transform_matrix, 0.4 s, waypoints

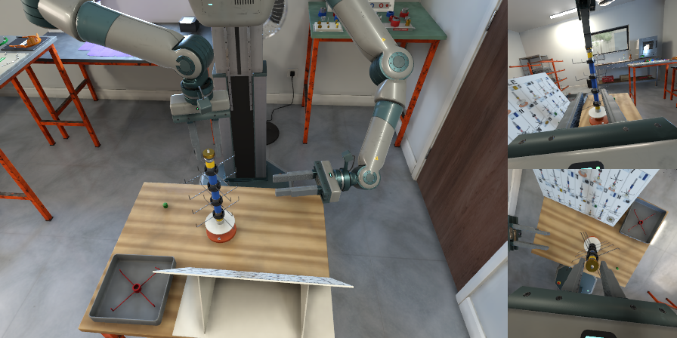R 604 -48 347, 0 0 -100, 16 -99 0, 38. L 591 137 204, 10 -99 0, -99 -10 0, 44. Base. Camera 1226 86 898, -71 -2 -70, 0 100 -3
right matrix: 0.988 0.157 0.001 0.604 0.157 -0.988 0.000 -0.048 0.001 0.000 -1.000 0.347; gripper: 0.038
left matrix: 0.003 -0.995 0.100 0.591 0.000 -0.100 -0.995 0.137 1.000 0.003 0.000 0.204; gripper: 0.044
base: 0.000 0.000 0.000

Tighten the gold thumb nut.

right matrix: 0.484 0.875 -0.002 0.604 0.875 -0.484 0.000 -0.048 -0.001 -0.002 -1.000 0.346
left matrix: 0.002 -0.995 0.101 0.591 -0.003 -0.101 -0.995 0.137 1.000 0.002 -0.003 0.204
base: 0.000 0.000 0.001
